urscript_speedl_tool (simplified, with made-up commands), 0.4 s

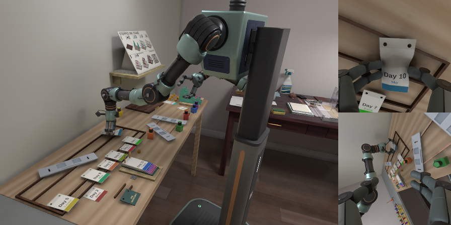R 95 364 1209, -76 50 -42, 48 86 15, 67, tips 0 -43 142, 12 41 143, -12 41 143. L -292 600 1093, 0 100 0, 1 0 100, 47, tips 0 34 131, 12 -31 131, -12 -31 131. Base. Camera 615, 2 39 92, 100 -5 0

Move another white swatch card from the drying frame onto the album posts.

right: speedl(in_tool([0.000, 0.000, 0.000, 0.00, 0.00, 0.00]), a=5)
right: rq_move(120)
right: set_thumb([0.000, 0.000, 0.000])
right: set_index([0.000, 0.000, 0.000])
right: set_middle([0.000, 0.000, 0.000])
left: speedl(in_tool([-0.001, 0.001, -0.113, 0.00, 0.00, 0.00]), a=5)
left: rq_move(164)
left: set_thumb([0.000, 0.000, 0.000])
left: set_index([0.000, 0.000, 0.000])
left: set_middle([0.000, 0.000, 0.000])
set_base([0.000, 0.000, 0.000])
